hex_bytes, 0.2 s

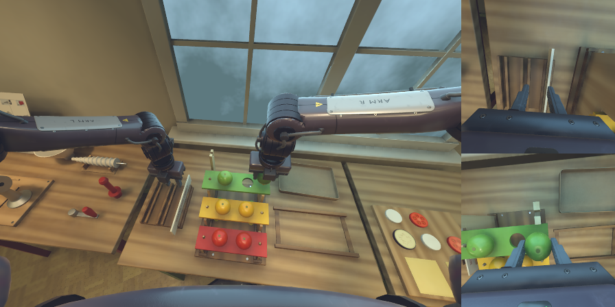R 112 506 322, 2 99 17, 99 0 -11, 49. L -218 606 354, 0 100 0, 99 0 -13, 36. Base. Head 0 50. Camera 726, 0 77 64, 100 0 0

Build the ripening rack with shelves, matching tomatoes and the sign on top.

7E26448848008008009328017F7803800800800ACD800800800800800
